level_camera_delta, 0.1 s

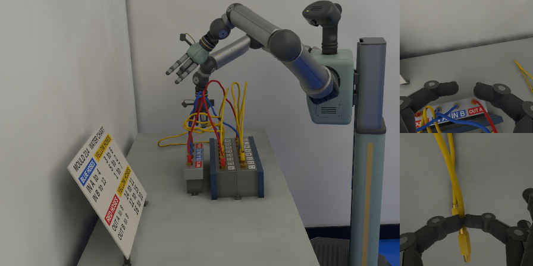R -19 649 2182, 0 100 0, -10 0 100, 0, tips 0 -13 130, 23 77 145, 0 3 132, -23 77 145. L -94 324 1804, -68 71 18, 27 2 96, 17, tips 0 18 129, 23 -102 129, 0 -17 131, -23 -102 130. Base. Camera 726, -2 30 95, 100 5 0

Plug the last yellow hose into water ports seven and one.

R506509543500488500500t500518487i500500500m500473476r500500500 L503505510499500497501t500501500i500500500m500501500r500499500 B500500500
